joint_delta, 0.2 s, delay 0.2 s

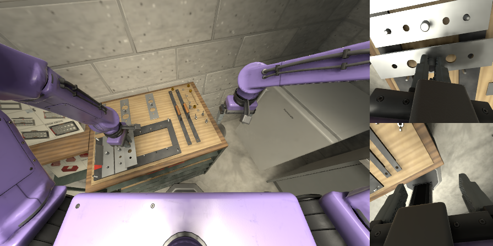R joints 165 16 16 125 -11 -56 45, 405 -195 198, 0 0 -100, 0 -100 0, 94. L joints 152 1 -6 135 11 -20 81, 355 279 68, 0 0 -100, 100 -3 0, 14. Torso joints 789. Base. Head 0 58. Camera 118 1 631, 53 0 -85, 0 -100 0

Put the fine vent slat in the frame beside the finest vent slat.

R501500500501500501500500 L490501500500498511496486 B500500500
